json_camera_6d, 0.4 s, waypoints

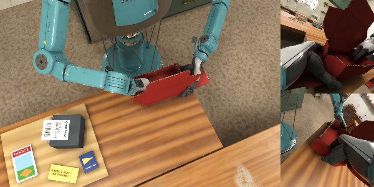R -5 -2 962, -8 40 92, 93 -29 20, 4, tips 16 34 124, 17 57 123, 6 50 68. L 160 -52 995, -87 43 24, -33 -87 38, 96, tips 17 27 115, 22 -120 117, 5 -111 124. Base. Camera 930, -1 -37 -93
{"right": {"position": [-0.005, -0.002, 0.962], "rotation": [-0.351, -0.870, 0.348, 0.934, -0.295, 0.204], "gripper": 0.004, "thumb": [0.016, 0.034, 0.124], "index": [0.017, 0.057, 0.123], "middle": [0.006, 0.050, 0.068]}, "left": {"position": [0.160, -0.052, 0.995], "rotation": [-0.369, -0.250, -0.895, -0.327, -0.867, 0.376], "gripper": 0.096, "thumb": [0.017, 0.027, 0.115], "index": [0.022, -0.120, 0.117], "middle": [0.005, -0.111, 0.124]}, "base": [0.000, 0.000, 0.000]}

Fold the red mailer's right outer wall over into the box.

{"right": {"position": [-0.005, -0.002, 0.962], "rotation": [-0.349, -0.870, 0.347, 0.934, -0.295, 0.200], "gripper": 0.000, "thumb": [0.016, 0.042, 0.122], "index": [0.016, 0.059, 0.123], "middle": [0.006, 0.049, 0.068]}, "left": {"position": [0.159, -0.052, 0.995], "rotation": [-0.369, -0.249, -0.895, -0.326, -0.867, 0.376], "gripper": 0.096, "thumb": [0.016, 0.026, 0.114], "index": [0.022, -0.120, 0.117], "middle": [0.005, -0.110, 0.124]}, "base": [0.000, 0.000, 0.000]}
